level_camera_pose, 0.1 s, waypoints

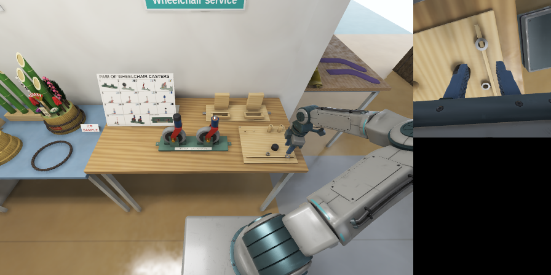R 404 718 516, 0 100 0, -17 0 -99, 40. Base. Head 0 51. Camera 798, 0 78 63, 100 0 0
R601679379500600500483500401040 B500500500 E500500

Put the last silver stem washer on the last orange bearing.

R606682378500600500483500401040 E499500
